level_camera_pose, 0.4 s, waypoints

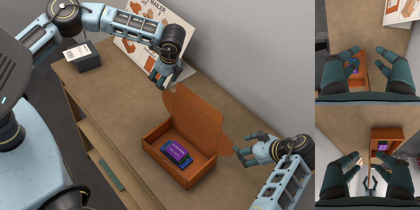R 261 809 496, -37 76 53, -77 7 -64, 36, tips 19 -26 131, 19 26 131, -19 26 131, -19 -26 131. L 21 777 753, -9 97 23, 74 -9 67, 35, tips 19 26 131, 19 -26 131, -19 -26 131, -19 26 131. Base. Camera 1018, 0 77 64, 100 0 0
R565702374463576553423507436036t500500500i500500500m500500500r500500500 L505694438491597523574491567035t500500500i500500500m500500500r500500500 B500500500

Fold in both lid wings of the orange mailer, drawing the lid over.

R562709378463576553423507436023t500506499i500493499m500493499r500507499 L504700439492597523574490567023t500495499i500507499m500507499r500493499
